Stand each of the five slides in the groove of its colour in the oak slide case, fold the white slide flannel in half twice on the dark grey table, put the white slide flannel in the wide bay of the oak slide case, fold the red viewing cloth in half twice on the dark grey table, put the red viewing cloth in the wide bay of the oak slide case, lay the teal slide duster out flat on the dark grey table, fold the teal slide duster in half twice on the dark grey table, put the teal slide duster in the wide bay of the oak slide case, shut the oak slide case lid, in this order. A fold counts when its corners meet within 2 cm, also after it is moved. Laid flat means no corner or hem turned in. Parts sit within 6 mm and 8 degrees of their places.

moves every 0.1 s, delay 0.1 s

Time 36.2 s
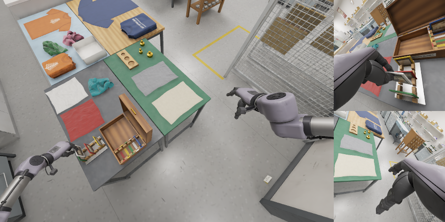C566 R574632321500600500496500600096t515488623i526605624m505606625r484606622l460602603e620530252 L357703277507600507471509405000t513460624i521449625m505456563r488458556l472460551e369608190

L515485502
L518490502
L522494503500501500500
L525496504
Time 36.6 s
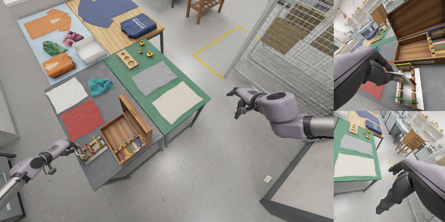C566 R574632321500600500496500600096t515488623i526605624m505606625r484606622l460602603e620530252 L363694278507600507471509405000t513460624i521449625m505456563r488458556l472460551e365600189

L529497505
L531498505
L534499505500501500500
L536498506
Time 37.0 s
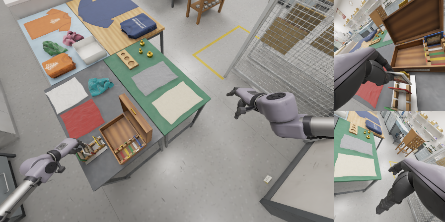C566 R574632321500600500496500600096t515488623i526605624m505606625r484606622l460602603e620530252 L375693280507600507471508405000t513460624i521449625m505456563r488458556l472460551e369605185

L538498506
L539499506
L538500506501501500500
L537500506
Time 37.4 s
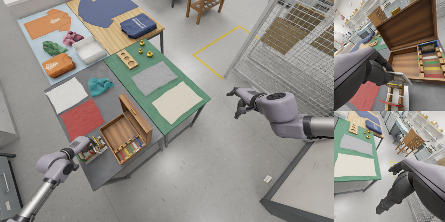C566 R574632321500600500496500600096t515488623i526605624m505606625r484606622l460602603e620530252 L391692283507600507470508405000t513460624i521449625m505456563r488458556l472460551e379619180

L537501505500501499500t506484494m500499499r500499499
L537502506
L538503506500501500500
L537505506500501500500
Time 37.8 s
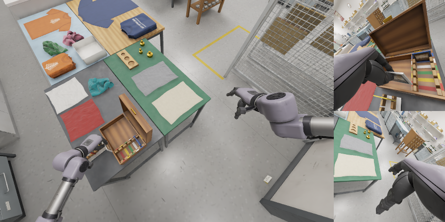C566 R574632321500600500496500600096t515488623i526605624m505606625r484606622l460602603e620530253 L407693285507599507469509405000t514460624i521449625m505455562r488457556l472460551e395633179

L534505505
L533506505500501500500
L532507505
L529508504
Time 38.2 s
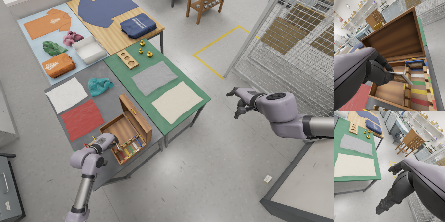C566 R574632321500600500496500600096t515488623i526605624m505606625r484606622l460602603e620530253 L422695288507599507467509406000t514460624i521449625m505455562r488457555l472460551e416644182

L526508504499501500500
L522509503
L519510503
L517512502
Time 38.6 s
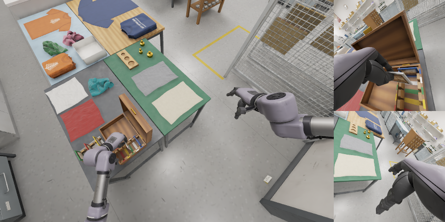C566 R574632321500600500496500600096t515488623i526605624m505606625r484606622l460602603e620530252 L433699290507600506466508406000t514460624i521449625m505455562r488457555l472460551e433649185

L511512502
L504512501
L500510500
L500507500
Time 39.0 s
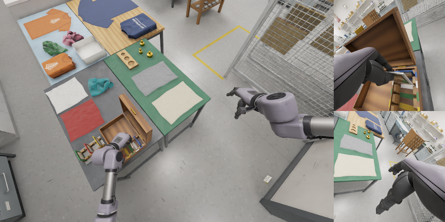C566 R574632321500600500496500600096t515488623i526605624m505606625r484606622l460602603e620530252 L438704290507600506466508406000t514460624i521449625m505455562r488457555l472460551e440650187

L500504500
hold
Lt507483493i499516492
hold
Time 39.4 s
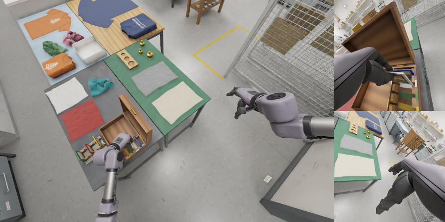C566 R574632321500600500496500600096t515488623i526605624m505606625r484606622l460602603e620530252 L438706290507600506466508406000t514460624i521449625m505455562r488457555l472460551e440650187

hold
L499500499502497500500
L499500498504493500500
L500502497504492500500
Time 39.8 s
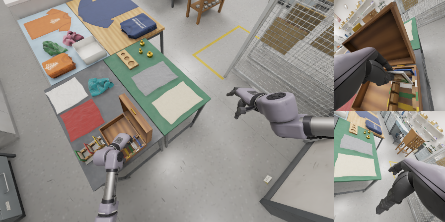C566 R574632321500600500496500600096t515488623i526605624m505606625r484606622l460602603e620530252 L438706290507599508468509406000t515460624i521448625m505455562r488457555l472460551e440650186

L500504498503494500500
L500505500502496500500
L500506500
L500506500
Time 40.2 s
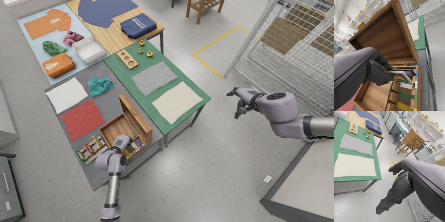C566 R574632321500600500496500600096t515488623i526605624m505606625r484606622l460602603e620530252 L438707290506599513477514404000t515460624i521448625m505455562r488457555l472460551e443649183

L500506500
L500507500
L500507500
L500506500
